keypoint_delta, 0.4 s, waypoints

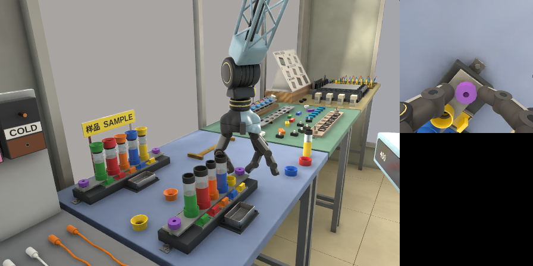R 104 359 770, 0 100 0, 100 0 -1, 30, tips 0 -28 176, 30 96 175, 0 25 178, -30 97 175. Base. Camera 426, -1 31 95, 100 4 0

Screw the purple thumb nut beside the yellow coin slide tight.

R499497500513500457487500540t500497500i500519490m500503500r500518489 B500500500
